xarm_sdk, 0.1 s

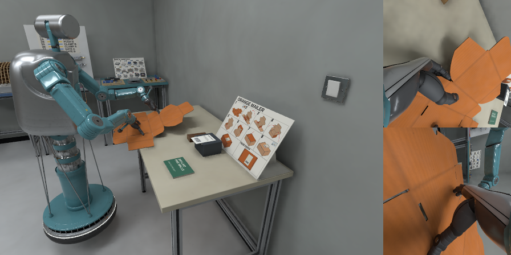R 470 -55 783, 63 4 -78, -4 100 3, 96, tips 14 -37 105, 20 131 106, 4 130 108. L 607 110 852, 6 -99 -14, -51 -15 85, 44, tips 15 -16 124, 21 -74 126, 4 -77 126. Base. Camera 309 -1383 1366, 33 86 -40, 93 -36 1
right.set_servo_cartesian([469.8, -55.1, 782.9, 177.8, 38.8, -179.3])
right.set_gripper_position(850)
right.move_thumb(14.0, -37.2, 105.3)
right.move_index(20.3, 130.6, 106.0)
right.move_middle(4.1, 130.4, 108.4)
left.set_servo_cartesian([606.7, 110.4, 852.2, 99.2, -30.6, -1.3])
left.set_gripper_position(391)
left.move_thumb(15.2, -16.5, 124.2)
left.move_index(21.1, -74.3, 125.8)
left.move_middle(4.1, -77.0, 125.6)
base.move(0.0, 0.0, 0.0)

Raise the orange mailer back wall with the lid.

right.set_servo_cartesian([466.5, -56.2, 772.5, 177.8, 38.2, -179.0])
right.move_thumb(23.1, -35.0, 107.6)
right.move_index(27.4, 126.9, 108.8)
right.move_middle(4.1, 130.0, 108.7)
left.set_servo_cartesian([612.0, 111.8, 852.7, 99.1, -24.8, -2.6])
left.set_gripper_position(368)
left.move_thumb(15.3, -16.6, 124.2)
left.move_index(21.8, -73.9, 125.2)
left.move_middle(4.8, -72.4, 124.5)
base.move(0.1, 0.0, 0.0)
